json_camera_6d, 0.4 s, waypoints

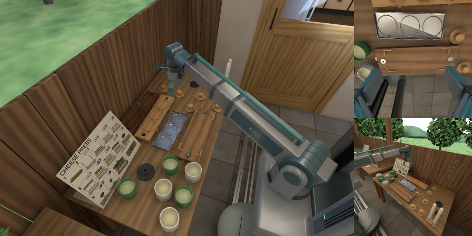R -11 -156 1077, 1 68 73, 36 -68 64, 96. Base. Camera 1030, -1 -68 -73
{"arm": {"position": [-0.011, -0.156, 1.077], "rotation": [-0.933, -0.254, 0.254, 0.359, -0.683, 0.636], "gripper": 0.096}, "base": [0.000, 0.000, 0.000]}

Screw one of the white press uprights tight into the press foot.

{"arm": {"position": [0.015, -0.173, 1.097], "rotation": [-0.960, -0.195, 0.200, 0.279, -0.702, 0.655], "gripper": 0.056}, "base": [0.000, 0.000, 0.000]}
